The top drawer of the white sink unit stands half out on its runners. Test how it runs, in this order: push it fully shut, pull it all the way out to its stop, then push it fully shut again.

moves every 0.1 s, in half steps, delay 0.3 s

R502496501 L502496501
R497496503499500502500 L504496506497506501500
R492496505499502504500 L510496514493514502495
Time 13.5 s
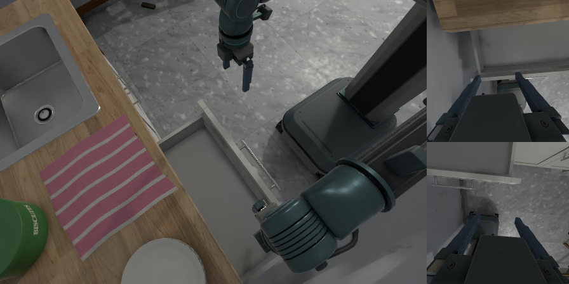C571 R502637345500600500445500583080e525574358 L519637247500600499444500583080e539574261

R483496511498504506500 L515494523489522502500
R475496516495506509500 L517494528486528503490
R468496516494506511500 L516494532484532503500
R468494518496506511500 L513492533484532503496
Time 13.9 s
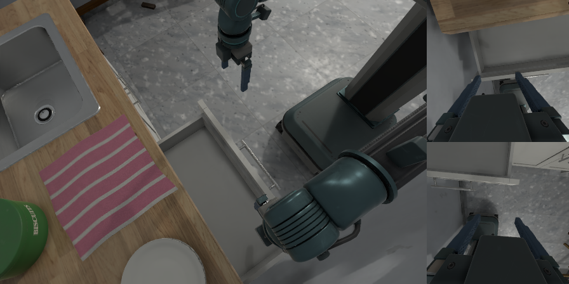C571 R501637345498600499446500584080e525574358 L520637249499600496450503587080e541574264

R468494518496506511500 L513492535483532504500
R468494518496506511500 L510490536483532504495
R470492518496506511500 L510490536484532503500
R468492518494506511500 L507488539486532503495
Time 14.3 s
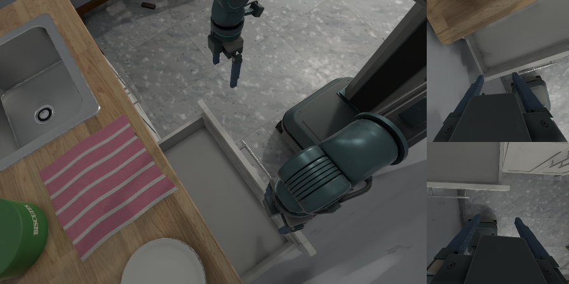C571 R494637349491599496450499586080e523574363 L523636255495599485472513595066e547574276

R468492518494506511500 L506488541485532505500
R467492520496506511500 L503488542483532504495
R469492520496506511500 L503486544484534503500
R469490520496506511500 L502486546484532503495
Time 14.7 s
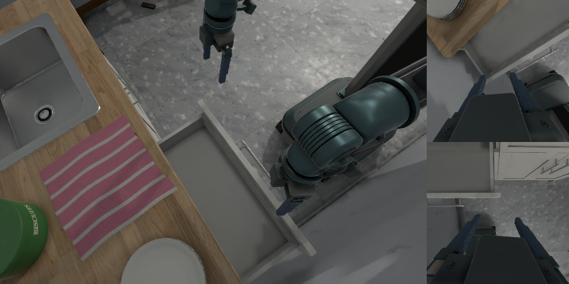C571 R486636353483598492454499589080e521574367 L525635263488596476495524597056e553574289

R469490520495506513500 L501484548483532504500
R470490518496506511500 L501484549483532504496
R469488520494506511500 L500484551486532503500
R466486522494506511500 L499482553486532503495
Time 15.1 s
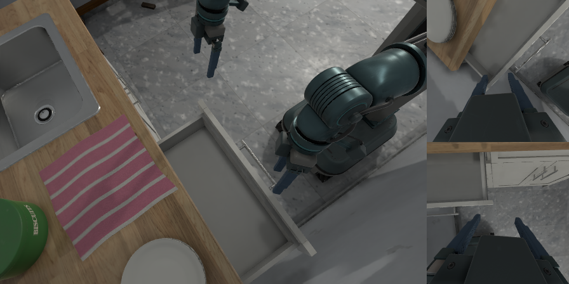C571 R480635356476596490458498591080e519574372 L525633272480593469516534593046e560574301

R469488520496506511500 L499482555483532504500
R471488521496506511500 L497482559483534504495
R471486521496508511500 L498482561486534503500
R471486521496506511500 L498482563486532503500
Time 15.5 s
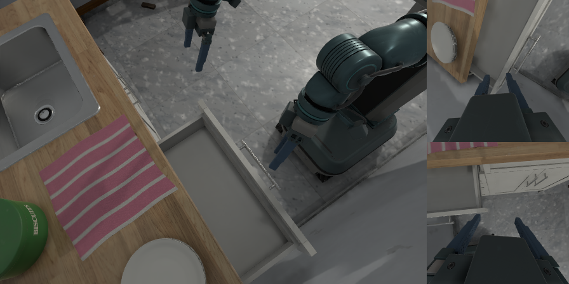C571 R472633361467594488462499592080e517574377 L524630283469588465536545581037e567574313

R471486521496506511500 L499482566483532504500
R470486523494506511500 L498482568483532504500
R476486519495506509500 L498484561488528504500
R482488513497504507500 L499486549490522503500
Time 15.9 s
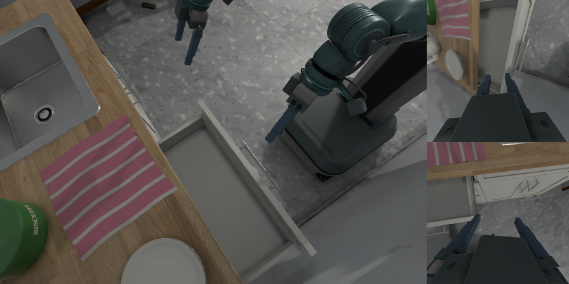C571 R464631366458590486467499594080e516574381 L523626298457582463555556561032e573574325

R491492507 L501490530493514502500
R499494504
hold
hold
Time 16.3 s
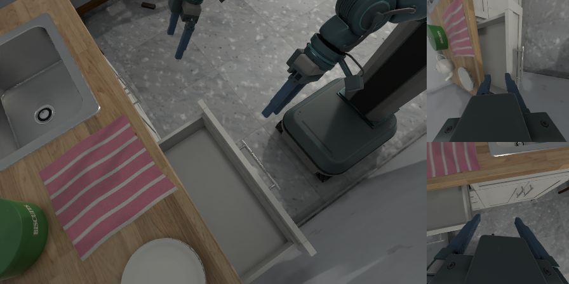C571 R459629369453587485471500596080e514574385 L522623310448578465564563544032e579574335

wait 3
L506496500
hold
hold
L502498501
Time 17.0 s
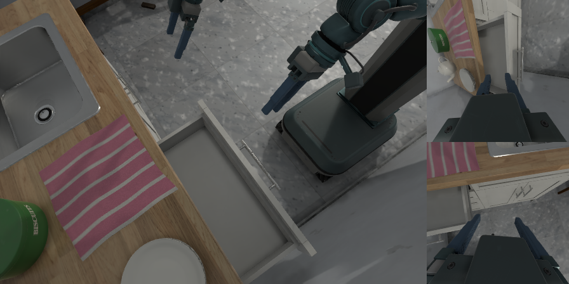C571 R459629370452587485471500596080e514574385 L522623311448578465565563543032e580574336

hold
R502498501
R502502501 L502502501
R502510501e502514501 L502512501e501514498
R502520501e502524501 L503520499e503524499
R502528501e502532501 L503530499e503532499
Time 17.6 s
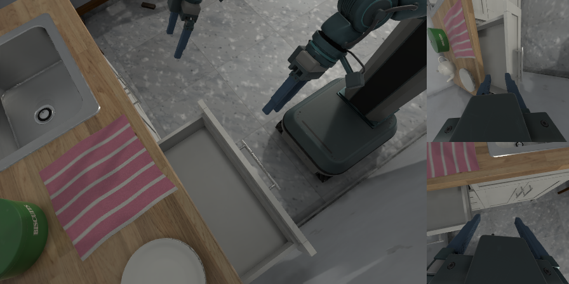C571 R459629370453587486471500596080e514574385 L523623311448578465565563543032e580574336

R503538499e500538500 L502538501e500538500
R504546500e498544499 L504546501e498544499
R504552501e494544498 L504554501e495544496
R502550501e494544498 L502550501e495544496
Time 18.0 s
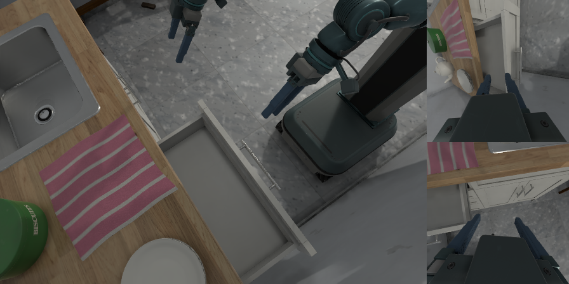C571 R459634370452587485471500596080e514579386 L523629310448578465565563543032e580579336

R502548501e496542499 L502548501e497542497
R503550499e498542499 L502550501e499542497
R503548499e498544499 L502548501e499544497
R502548501e500544500 L503548499e501544498
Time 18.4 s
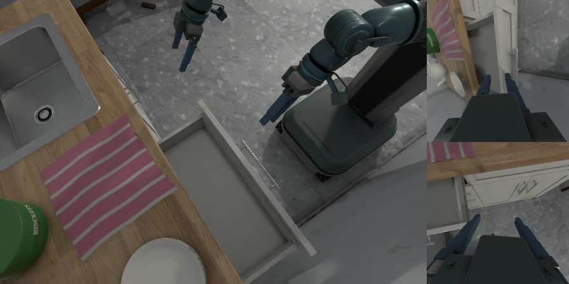C571 R459645370454588486471500596080e513589385 L523640311449579466566562544032e579589336

R502548501e500542500 L504546501e501542498
R502548501e500544500 L502546501e500544500
R502548501e500544500 L502548501e500544500
R502550501e498544499 L502550501e499544497
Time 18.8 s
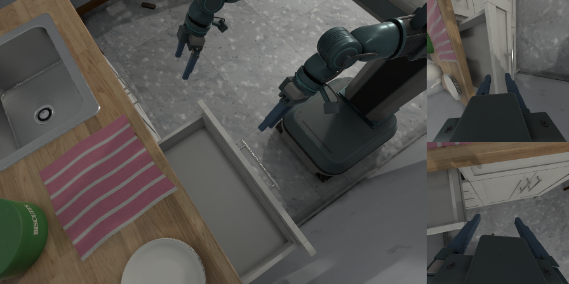C571 R459655370454588486471500596080e513599385 L523650310449579466566562544032e579599336

R502550501e498544499 L502550501e499544497
R503548499e500544500 L503548499e501544498
R503548499e500544500 L503548499e501544498
R502550501e500544500 L502548501e500544500
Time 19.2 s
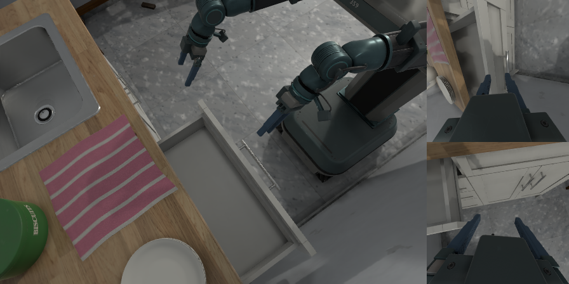C571 R459665370454588486471500596080e513609385 L523660311449579466566561544032e579609336

R502548501e500544500 L502548501e500544500
R502546501e502544501 L504546501e502544501
R504548501e500544500 L504548501e500544500
R502550501e498544499 L502548501e498544499
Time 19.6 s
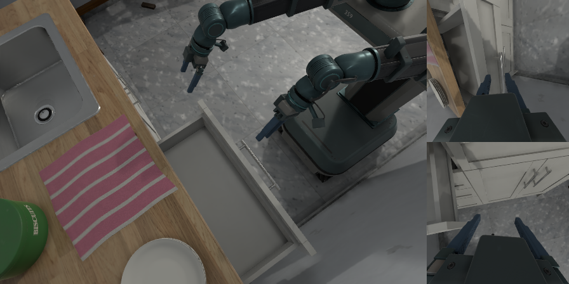C571 R459675370454588486471500596080e513619385 L523670310449579466566561544032e579619336

R502546501e500544500 L500546500e500544500
R503538499e506544502 L502538501e504544501
R503528499e508536501 L502528501e506536502
R502516501e504522501 L503516499e504522501
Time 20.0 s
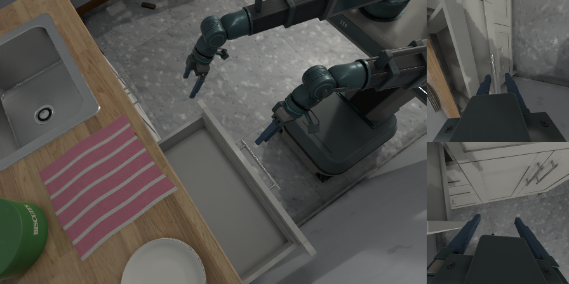C571 R459684370454588486471500596080e513629385 L523678311449579466566562544032e579629336

L503504499
hold
hold
hold
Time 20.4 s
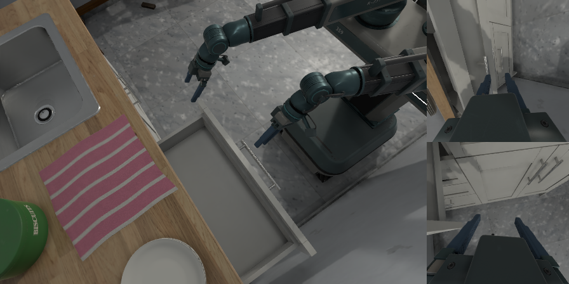C571 R459691370452587485471500596080e514636386 L523685310448578465565563543032e580636336

L490498492
L478498483500502500500
L469502475503502499500
L467506475504500495500
L472512479505500491500
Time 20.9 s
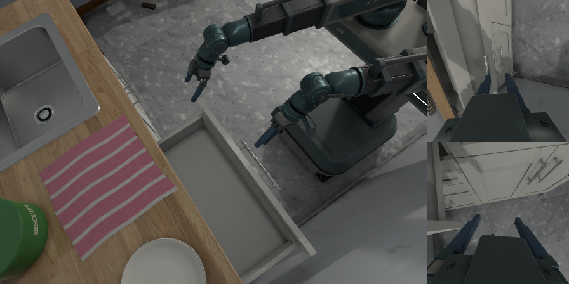C571 R459691370452587485471500596080e514636386 L522685310448578465565563543032e579636336

L480516486507500488478
L490512492506500489500
L495508496505500493500
L501502498
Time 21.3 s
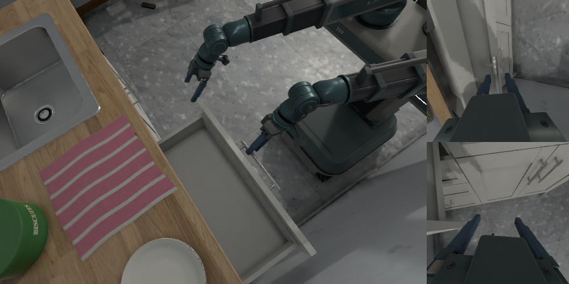C571 R459691370452587485471500596080e514636386 L515687305451581468567559544032e570636330

hold
hold
hold
hold
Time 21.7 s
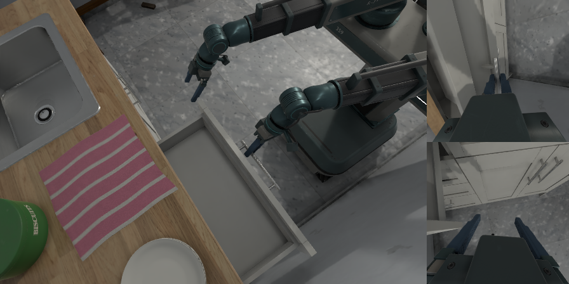C571 R459691370452587485471500596080e514636386 L513690304455585471571553546012e565636327

L487498489
L468498477
L441498459
L427498451
L418498446
L416498445
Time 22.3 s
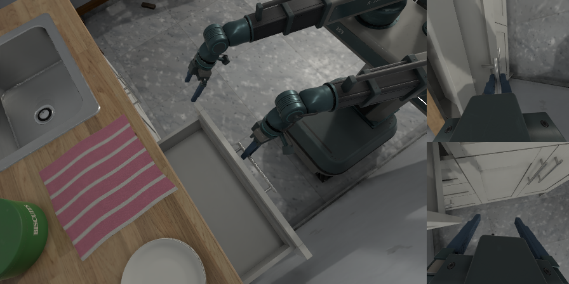C571 R459691370452587485471500596080e514636386 L509690301456585471571553547012e562636326

L418498446
L418498446
L420498446
L421498449
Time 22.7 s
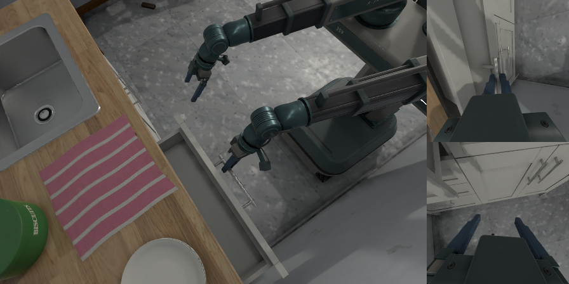C571 R459691370452587485470500596080e514636386 L492690289456585471571553547012e545636316

L423498450
L430498454
L445496464
L464496478
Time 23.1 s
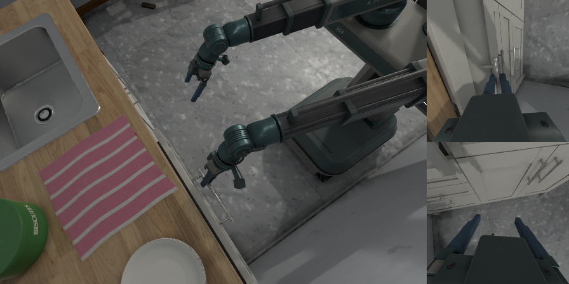C571 R459691370452587485471500596080e514636386 L475690278456585471571553547012e528636305

L479496488
L489496494
L494496498
hold
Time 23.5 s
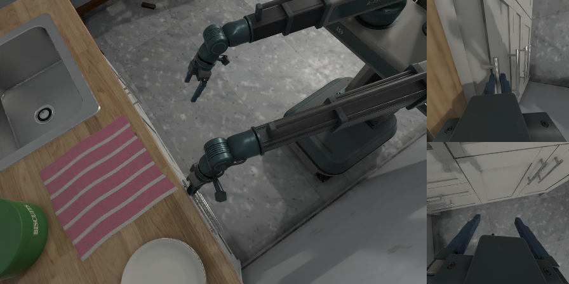C571 R459691370452587485471500596080e514636386 L463690270456585470571553547012e515636298

hold
L512496509
L532496523497500501500
L563496543497498497500
L589496559494496493500
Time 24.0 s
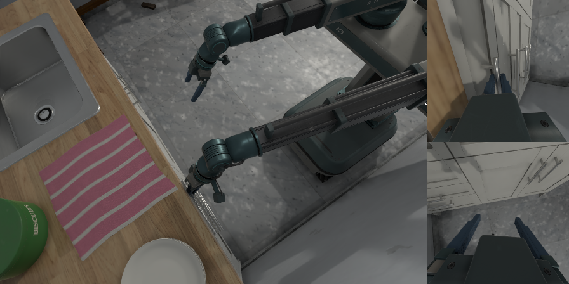C571 R459691370452587485471500596080e514636386 L463690270456585471571553547012e514636297

L599498565494494493500
L595498561494494493500
L591498558492496493500
L593498559493496491500
